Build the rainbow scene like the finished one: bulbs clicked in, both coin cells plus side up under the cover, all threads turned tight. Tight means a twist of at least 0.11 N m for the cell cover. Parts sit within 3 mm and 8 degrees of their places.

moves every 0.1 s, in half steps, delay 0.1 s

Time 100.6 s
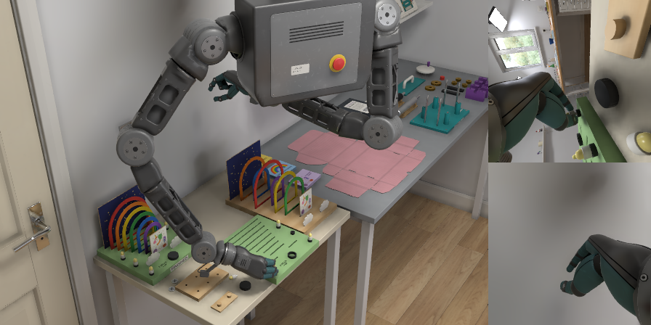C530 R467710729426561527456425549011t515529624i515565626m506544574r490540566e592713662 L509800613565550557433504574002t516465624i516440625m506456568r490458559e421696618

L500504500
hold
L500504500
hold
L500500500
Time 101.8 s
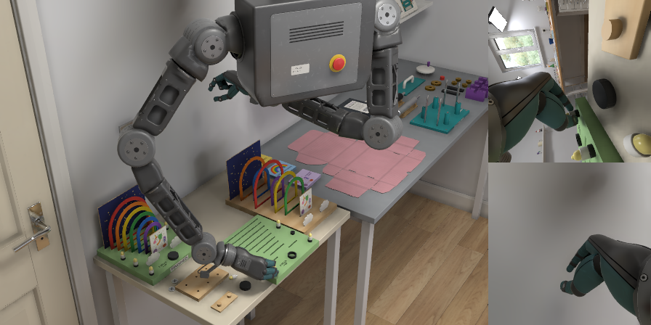C530 R467710729426561527456425549011t515529624i515565626m506544574r490540566e592713662 L509801613565550557433504574004t516466624i516439625m506456568r490458560e421696618

Lt500503500m500500502r500501503
Lm500501504r500501505
Lr500501505
L500482500498498499500m500501503r500501503
L497456500495492496500t499500500m500500502r500501502
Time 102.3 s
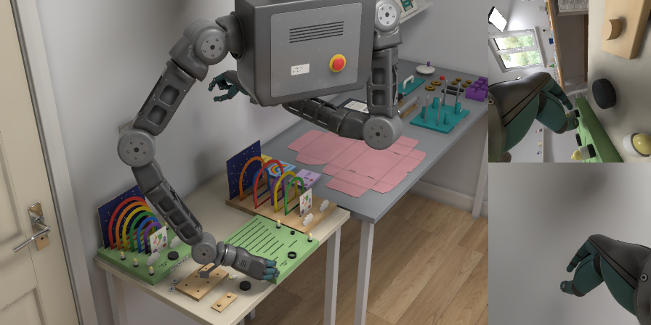C530 R467710729426561527456425549011t515529624i515565626m506544574r490540566e592713662 L509801613565550557433504574010t516470624i516436626m506457571r490459564e421696618

L488452498483478486500m500500502
L481466495468462476500m500499502
L477484494460450470500
L472492493457446468500
L471498495457446468500
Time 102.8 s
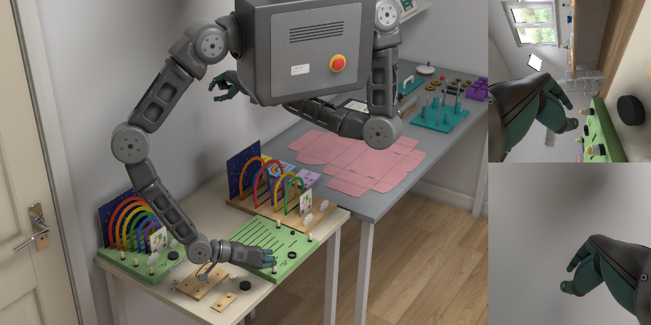C530 R467710729426561527456425549011t515529624i515565626m506544574r490540566e592713662 L506792613558553561420527553010t515470624i516436626m506456574r490460566e419692613

L471498497458446469500
L473498499458446469500
L473498496457446468500
L471498497457446468500
L473498496458446469500
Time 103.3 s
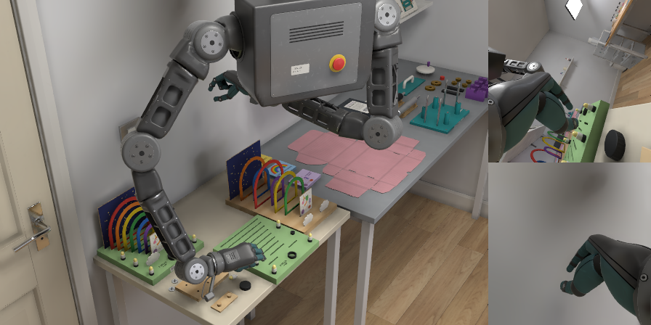C530 R467710729426561527456425549011t515529624i515565626m506544574r490540566e592713662 L498792612544563563421561495010t515470624i516436626m506456574r490460566e426695606

L471498497458446469500e518500478
L471498497457446468500
L470498499456446469500
L471498497456446469500
L470498499457446470500
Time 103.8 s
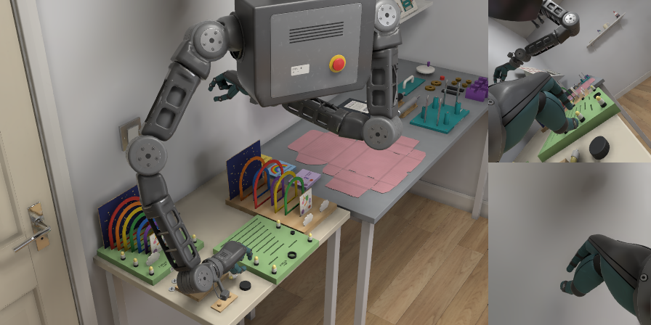C530 R467710729426561527456425549011t515529624i515565626m506544574r490540566e592713662 L490792611535576555455565439010t515470624i516436626m506456574r490460566e430694600

L469498500458448469500
L470498499458448469500
L467502499458446469500
L470512499456446469500
L472526500456448469500e486488499
